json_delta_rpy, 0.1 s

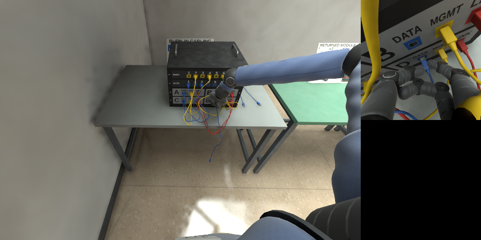R 885 -451 868, 56 -17 -81, -60 -76 -25, 0, tips 0 -2 167, 15 24 178, -15 -25 119. Base. Head -14 46. Camera 134 -26 1572, 67 -16 -73, -24 -97 0

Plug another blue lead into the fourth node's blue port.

{"arm": {"position": {"x": 0.2, "y": 0.4, "z": 0.1}}}
